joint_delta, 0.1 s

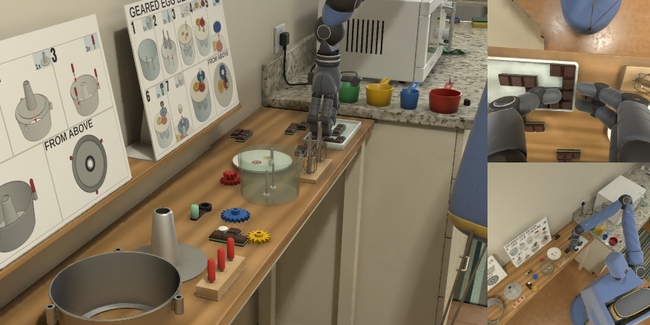R joints 123 13 -113 121 -62 20 83, 576 63 41, 0 0 -100, -39 92 0, 23, tips 0 -23 159, 15 22 160, -15 22 160. Torso joints 556. Base. Camera -508 1445 638, 66 -66 -36, -71 -71 0

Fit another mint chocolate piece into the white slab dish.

R501479488439500522460508t500493500i500508500m500507500 B500500500
